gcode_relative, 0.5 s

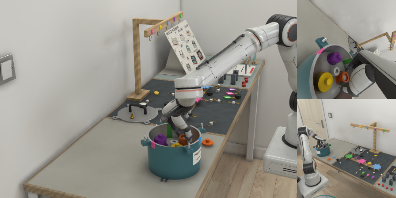R 451 345 105, -20 -31 -93, 84 -54 0, 22, tips 21 35 176, 21 94 178, 9 63 89, -14 60 79, -31 60 72. Base. Camera -49 1576 790, 43 -82 -37, -89 -45 -3

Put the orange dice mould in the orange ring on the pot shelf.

G91 G1 X-1.4 Y0.6 Z-0.3 A0.0 B0.0 C0.0 S6.9
